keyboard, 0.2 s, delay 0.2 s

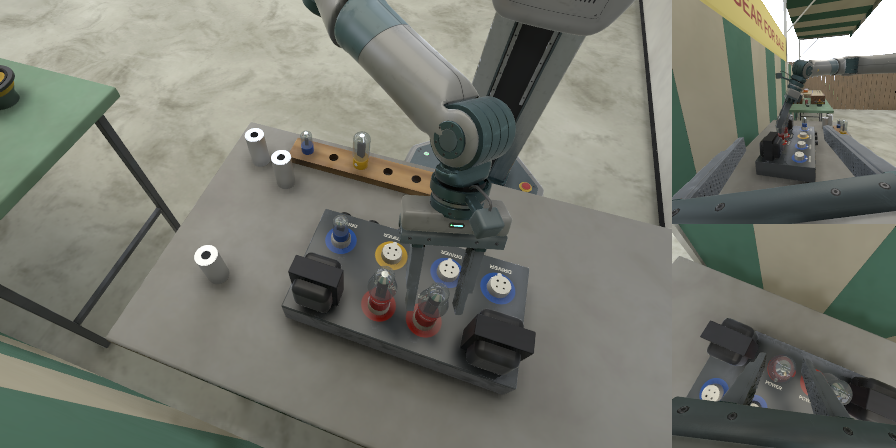R 135 544 201, -3 91 -42, -100 0 9, 59. L 509 448 178, -99 7 13, 12 -12 99, 128. Base. Camera 701, -2 85 53, 100 2 0

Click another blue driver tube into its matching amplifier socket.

R> d4 r28 w15 q2
